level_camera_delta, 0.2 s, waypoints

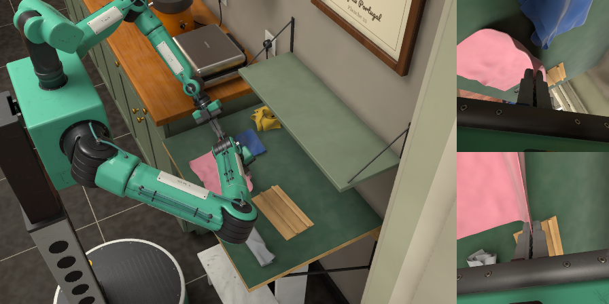R -3 1394 1225, 32 89 32, 80 -43 41, 2. L -103 1397 1430, 45 74 -50, 87 -50 3, 2. Base. Camera 1504, -4 72 69, 100 5 0

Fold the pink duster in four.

R482503489498500503498 L481503490504512495498 B500500500
